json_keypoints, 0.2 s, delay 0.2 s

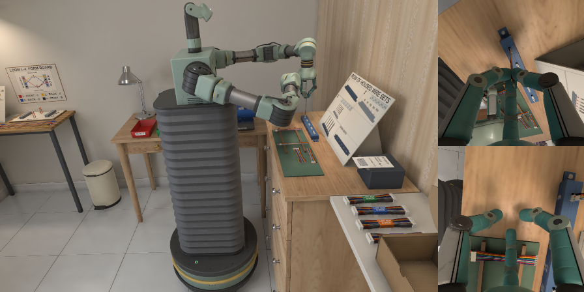R 448 47 1004, 0 45 -89, 93 -33 -17, 29, tips 0 -22 147, 20 11 146, -20 12 147. L 555 102 1095, 2 2 -100, 100 10 2, 0, tips 0 8 145, 6 -3 145, -6 -3 145. Base. Camera 228 -1411 1588, -9 89 -45, 99 5 -9
{"right": {"points": [448.4, -7.0, 1110.9, 425.2, 55.3, 1008.1, 470.9, 39.3, 999.8], "thumb": [0.0, -22.4, 146.6], "index": [19.6, 11.0, 146.4], "middle": [-19.7, 11.5, 146.7]}, "left": {"points": [553.4, 99.7, 1214.7, 565.4, 102.5, 1094.9, 545.5, 100.6, 1094.6], "thumb": [0.0, 8.1, 145.5], "index": [5.6, -2.8, 145.3], "middle": [-5.8, -3.4, 145.3]}, "base": [0.0, 0.0, 0.000]}

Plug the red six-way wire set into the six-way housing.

{"right": {"points": [449.8, -7.0, 1110.7, 426.3, 55.3, 1007.8, 472.2, 39.2, 999.4], "thumb": [0.0, -22.5, 146.6], "index": [19.6, 11.0, 146.3], "middle": [-19.5, 11.2, 146.2]}, "left": {"points": [554.4, 100.0, 1213.6, 580.6, 104.6, 1093.9, 530.5, 99.7, 1093.3], "thumb": [0.0, -16.9, 129.5], "index": [-22.4, 13.2, 120.3], "middle": [23.2, 13.6, 120.3]}}
